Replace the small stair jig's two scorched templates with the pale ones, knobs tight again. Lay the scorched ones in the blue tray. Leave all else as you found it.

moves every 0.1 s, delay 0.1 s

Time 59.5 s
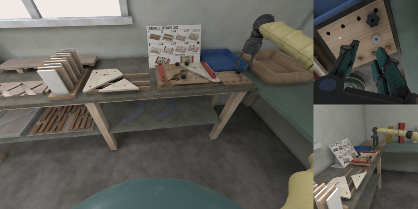C545 R637596433500600500581500441038e654560316 E498545

R449497491500519500500
R446499491500519500500
R445500491500519501500e494501507
R446500491500519501500e493502508
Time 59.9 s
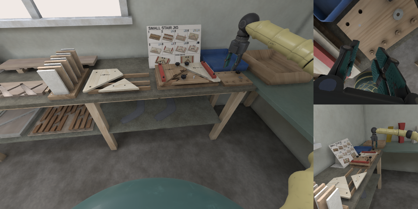C545 R615595429501600500561500421038e653558316 E498545

R447500491500519501505e491499510
R445499492500519501500e489496511
R445499491500519501500e488497512
R446499491500519500500e485497515
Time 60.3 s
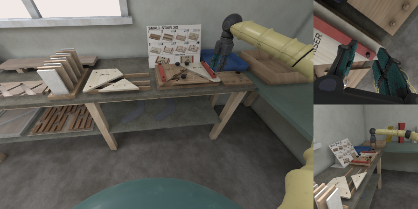C545 R592595426500600500535500406043e649558321 E498545

R446500491500519500500e484497515
R446499491500520501500e483495515
R446499491500520501500e481495516
R447499491500519501500e480497517
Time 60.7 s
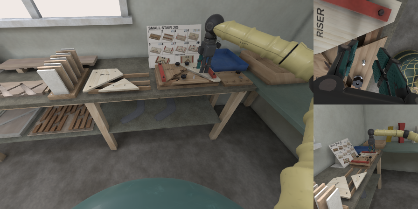C545 R569594422500600500506500400043e643556327 E498545

R451501492500519500500
R458502493500519500500
R466503494500518501500
R477504495500515501500
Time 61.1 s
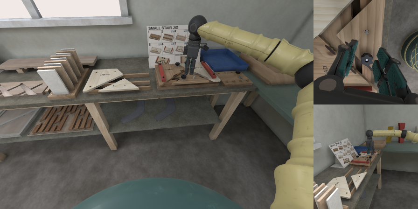C545 R549595419501600500478501403043e634554334 E498545

R486504497500511501500
R493502499
R497501500500501500500
hold
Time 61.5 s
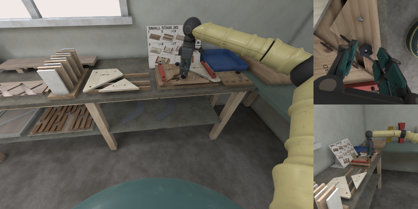C545 R543597418500600500465500406043e631553336 E498545

hold
R500502499500494500500
R500507499500487500500
R500511500500484500500
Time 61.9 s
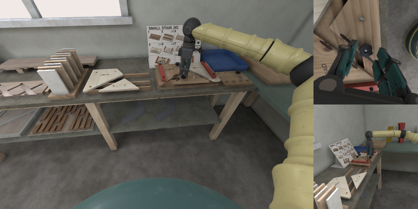C545 R543598418500600500471500404043e631554336 E498545

R500512500500485500500e501509501
R500510500500485500500e501510501
R500509500500485500500
R500507499500485500500
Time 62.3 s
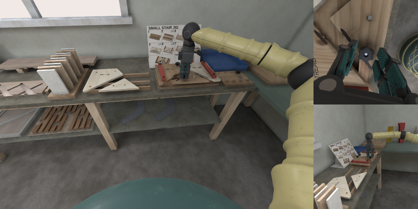C545 R543602418500600500494500400043e631557336 E498545

R500505499500485500500
R500502500500491500500
hold
hold
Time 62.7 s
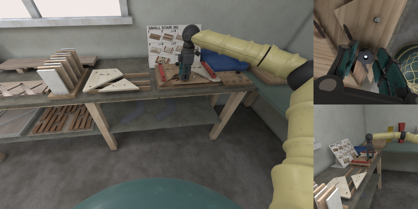C545 R544604418500600500511500401043e632558336 E498545

R499499499500500500477
hold
hold
R500500500
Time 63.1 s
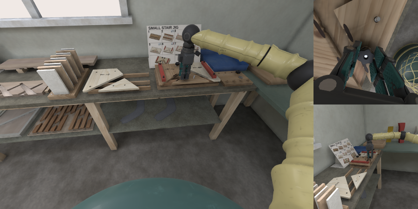C545 R543604418500600500511500401029e632558336 E498545

R500500500500496500500
R500500500500479500500
R500500500500460500500e500505501
R500500500500450500500
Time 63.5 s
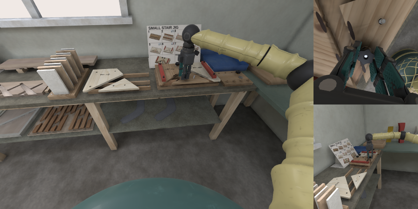C545 R543604418500600500532500405029e632558337 E498545

R500500500500448500500
R500500500500449500500e500506501
R500500500500449500500
R500500500500449500500
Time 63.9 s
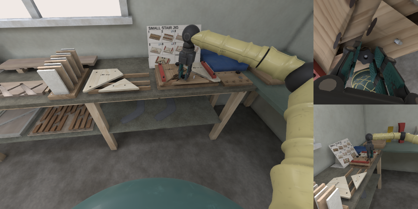C545 R544604418500600500589500454029e632560337 E498545

R499500500500449500500e499502501
R499500500500449500500
R499500500500448500500e500506501
R499500500499448500500
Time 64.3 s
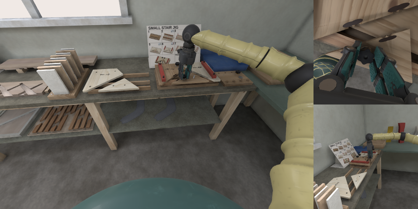C545 R544604418500600500596500529029e632561337 E498545

R499500500499449499500
R499500500500449500500e499503501
R499500500500449500500
R499500499500449500500e499503501
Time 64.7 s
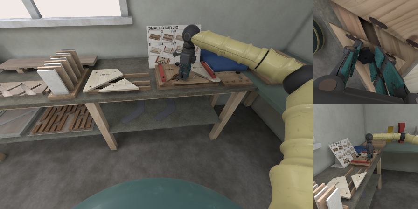C545 R544604418500600500548500588029e632563337 E498545

R499500499499448499500
R499500499499448499500e498504502
R499500499499449500500
R499500499499449500500
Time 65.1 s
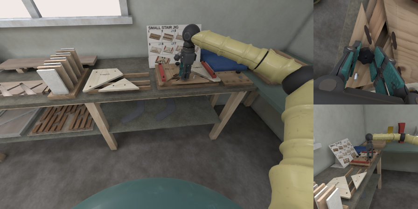C545 R544604418500600500473500596029e632564337 E498545

R499500499499449500500e498503502
R499500499499448500500
R499500499499448499500
R499500499499449499500e499504501
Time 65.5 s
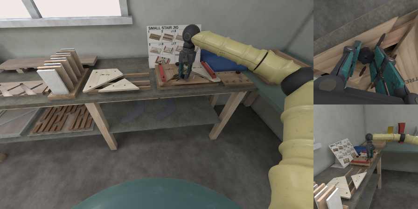C545 R544604418500600500413499550029e632565337 E498545

R499500499499449499500
R499500499499449499500
R499500499499449499500e500503500
R499500499499449499514
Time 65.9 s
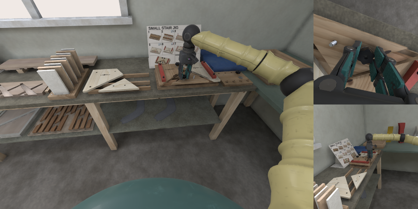C545 R543604418499600500403499476029e632566338 E498545

R500500499500463499500
R500500499500484499500
hold
hold
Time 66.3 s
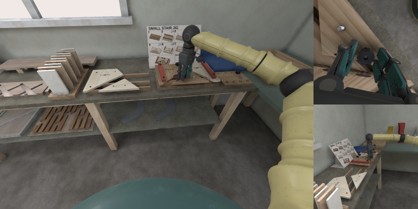C545 R544605418500600500422500438044e632567338 E498545

R499499500500500500500
hold
hold
R500500500500521500500e501487498
R500500500500542500500
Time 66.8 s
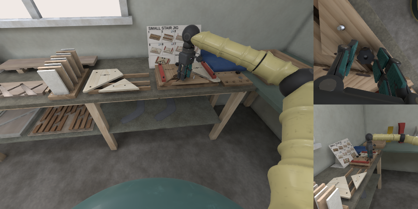C545 R543605418500600500420500440044e632567338 E498545

R500498500500549500500
R500500500500550500500
R500500500500550500500
R499500499500550500500
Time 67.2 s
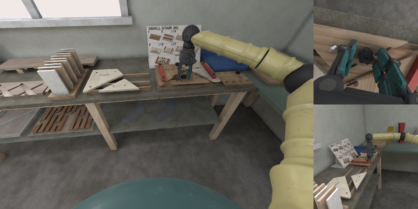C545 R544605418500600500401500510044e632562337 E498545

R499499500501550500500e501500499
R500499500501550500500
R500500500500550500500
R499499500500550500500
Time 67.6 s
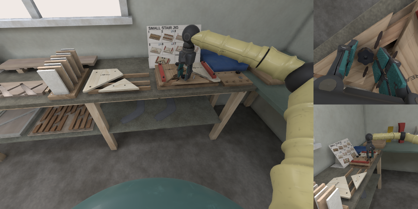C545 R543604418500600500434500576044e632560337 E498545

R499500499500550500500
R500500499500550500500e501499499
R500499500500550500500
R500499500500550500500
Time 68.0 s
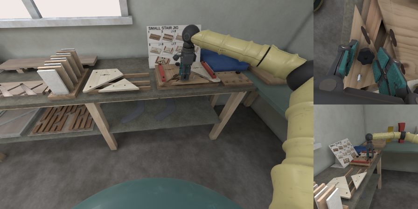C545 R543604418500600500504500600044e632558337 E498545

R499499500501550500500
R500499500501550500500e501499499
R500500500500549500500
R500501500500549500500
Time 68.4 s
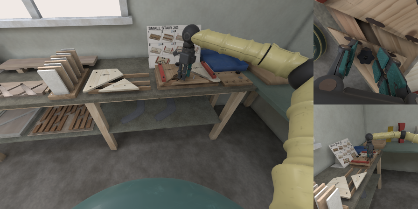C545 R544604418500600500571500570044e632556336 E498545

R499499500501550500500
R499499499501550500500e500496499
R500499499500551500500
R500500500500552500500
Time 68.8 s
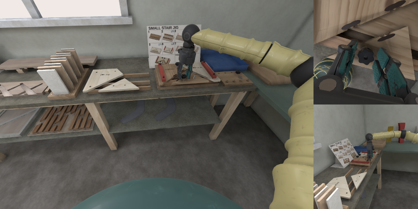C545 R543604418500600500600500502044e632554336 E498545

R499499500500552500500e500495499
R499499500500552500500
R500500500500553500500
R500500500501553500500e500496499
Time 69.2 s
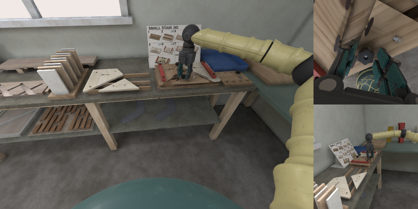C545 R543604418500600500572500431044e631552336 E498545

R499499499501552500500
R500500500500550500476
R500500500500535500500
hold
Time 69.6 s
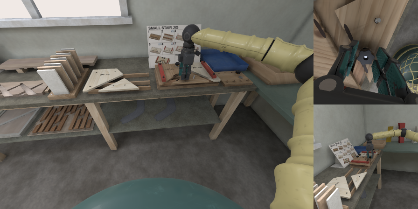C545 R544604418500600500506500400032e631549335 E498545

R499499500500486500500e500504501
R499499500500462500500
R499499500500451500500
R499499499500448500500e500507502
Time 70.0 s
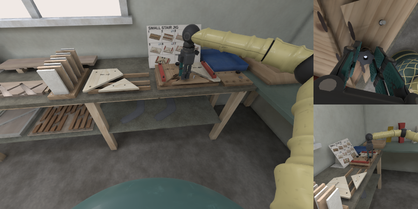C545 R543604418500600500535500406029e631550335 E498545

R499499499499448500500
R499499499499448499500
R499499499500449499500e499505502
R499499499500449499500
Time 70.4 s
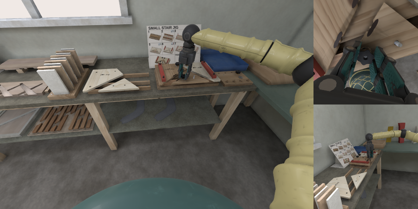C545 R543604418500600500591500458029e632552335 E498545

R500499500499448499500
R500499500499448499500e499506502
R500499499500449499500
R500499499500449499500
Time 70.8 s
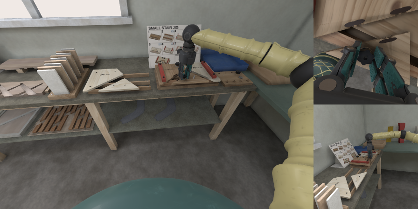C545 R544604418500600500594501534029e632555336 E498545

R500499500500448499500e500506501
R500499500500448499500
R500499500500449499500
R499499500500449499500
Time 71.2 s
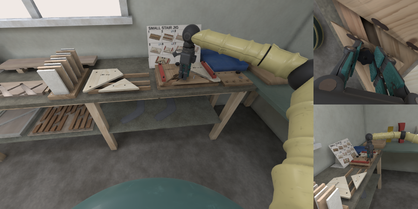C545 R544604418500600500544500590029e632557336 E498545

R499499500500448500500e500506501
R499499500500448500500
R500499499500449500500
R500500499500449500500e501505500
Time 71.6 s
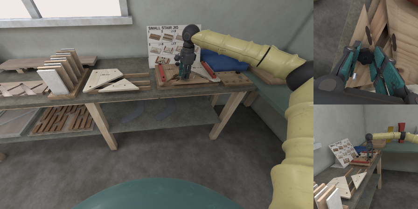C545 R543604418500600500468500595029e632559337 E498545

R500500499500448500500
R500500500500448500500
R499500500500449499500e499503501
R499500500500449499500
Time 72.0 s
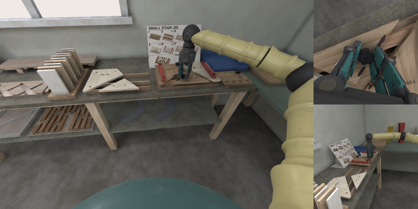C545 R544604418500600500411500545029e632560337 E498545

R500500500500448500500e500506501
R500500500500448499500
R499500500500449499500
R499500500500460499514
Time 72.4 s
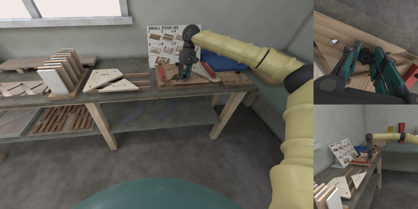C545 R544604418500600500405500470029e632562337 E498545

R499500500500480499500
R499500500500494499500
hold
hold
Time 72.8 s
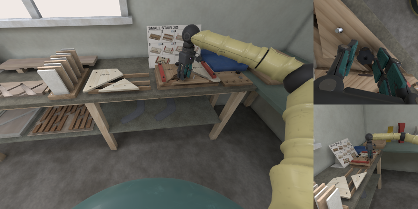C545 R543604418500600500417500445044e632562337 E498545

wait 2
R500499499500522500500e500501500
R500499499500544500500
R500499500500552500500
R500499500501552500500e500499500
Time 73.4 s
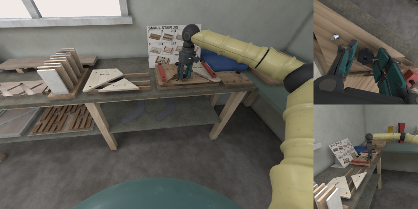C545 R543604418500600500403500474044e632561337 E498545

R499499500501552500500
R500500500500552500500
R500499500500552500500
R499500500501552500500e501498499
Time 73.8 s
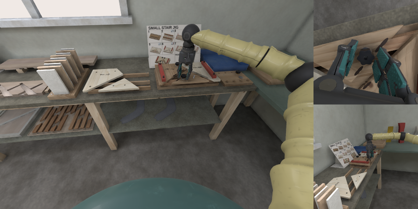C545 R544604418500600500413501550044e631560337 E498545

R499500500501552500500
R500500500500552500500
R500499499500552500500e501498499
R499499499501552500500
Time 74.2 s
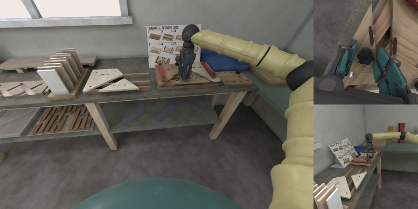C545 R543604418501600500474500597044e631558337 E498545

R500500500501552500500
R500500500500552500500
R499499500500552501500e500496499
R499499500501552500500
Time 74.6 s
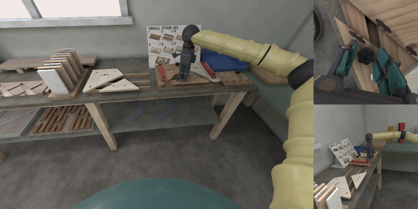C545 R544604418501600500550500587044e632557336 E498545

R500500500501552500500e501499499
R500499500500551500500
R500500500500552500500
R499499500500552500500
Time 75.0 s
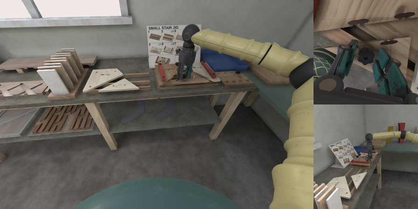C545 R544604418500600500596500526044e632555336 E498545

R499499499501552500500e500496499
R500500500501552500500
R500500500500552500500
R500499500500552500500
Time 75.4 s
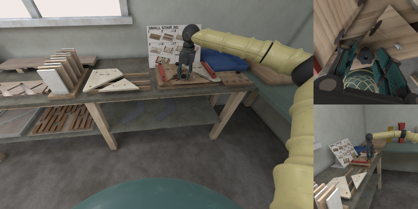C545 R544604418500600500587500450044e631553336 E498545

R499499499500552500500e500496499
R499499499500552500500
R500500500500551500476
R500499500501536500500
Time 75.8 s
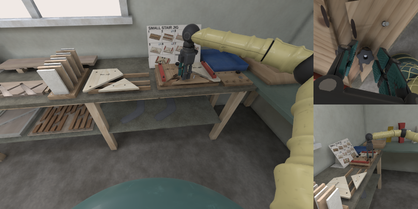C545 R543604418500600500526500403044e631550335 E498545

R499499500501516500500
R500499500500489500500e501506501
R500499500499464500500
R500499500500451500500
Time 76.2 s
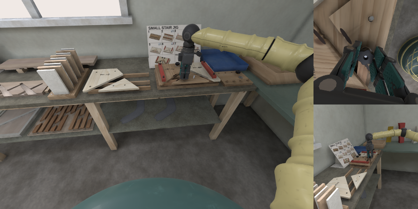C545 R544604418500600500502500400029e631549335 E498545

R499500499500448500500
R499500499500449500500e501507501
R499499500499449499500
R500499500499448499500
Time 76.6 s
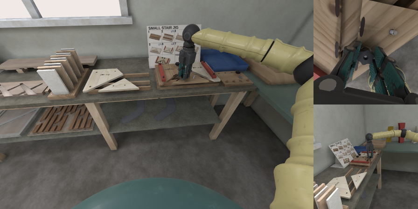C545 R544604418500600500569500428029e632552335 E498545

R500500499500448499500e501508501
R500500499500449499500
R500500500499449499500
R500500500500448499500
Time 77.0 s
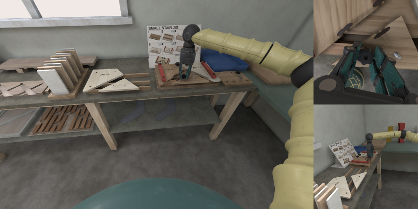C545 R543604418499600500600501497029e632555336 E498545

R500500499500448499500e500505501
R500500500500449499500
R500500500500449499500
R500500500500448499500e500506501
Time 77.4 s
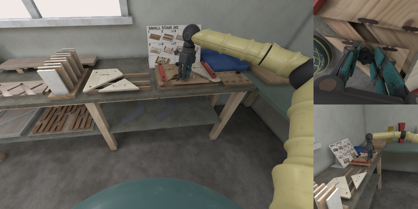C545 R543604418499600500573500568029e632556336 E498545

R500500500500448499500
R500500500500449499500
R500500500500449499500e499503501
R500500500500448500500
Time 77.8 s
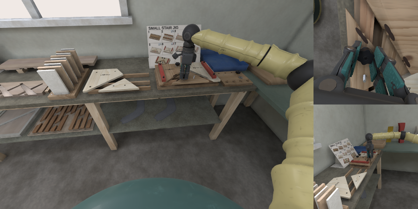C545 R544604418500600500505500600029e632558336 E498545

R500500500500448500500
R500500500500449499500e500506501
R499500500500449499500
R499500500500448500500
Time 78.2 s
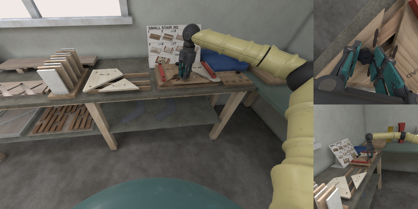C545 R544603418500600500433500575029e632560337 E498545

R499500500500448500500
R499500500500449499500e499503501
R499500500500449500500
R499500500500448500500e500506501
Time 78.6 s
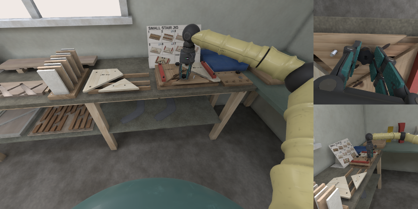C545 R544603418500600500400500507029e632561337 E498545

R499500499500458499515
R499500499500478500514
R499500500500493500500
R500499500
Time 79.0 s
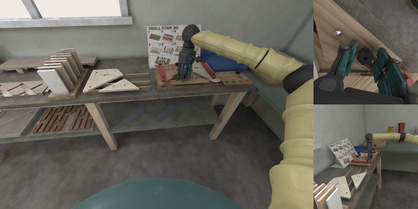C545 R543604418500600500413500451045e632563337 E498545

hold
hold
hold
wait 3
R500500500500521500500
